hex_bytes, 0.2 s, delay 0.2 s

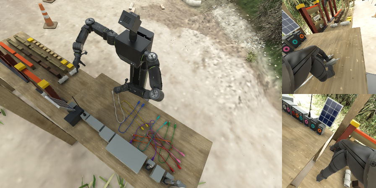R -481 1011 873, 23 97 -13, -48 0 -88, 61, tips 13 -11 103, 13 89 104, 5 37 63, -8 34 56, -18 32 50. L -130 1144 737, -4 94 34, 99 0 13, 3, tips 15 -27 90, 15 -49 92, 6 -38 53, -8 -35 47, -19 -35 43. Base. Camera 1182, 8 85 52, 100 -9 0

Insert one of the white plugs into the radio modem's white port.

800800800800800800401800800800800800800800800800800800800800800800800800800800800800FFF800800800800800800800800800800800800800800800800800800
